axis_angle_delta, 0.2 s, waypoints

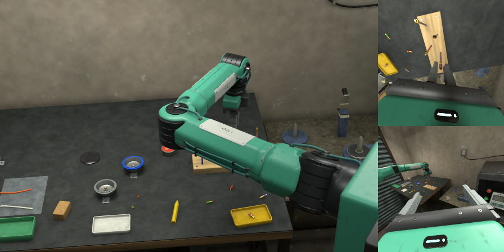R 468 -105 393, 29 96 -7, 96 -28 4, 110. L 494 694 148, 0 0 -100, 96 27 0, 16. Camera -932 -113 1280, 68 47 -57, 54 -84 -4

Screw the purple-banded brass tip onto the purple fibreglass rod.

right position: 0.0 0.0 0.0; rotation: 0.69 -0.73 -0.01 0.1
left position: 0.0 0.0 0.0; rotation: 0.00 0.00 1.00 30.5; gripper: 1.6
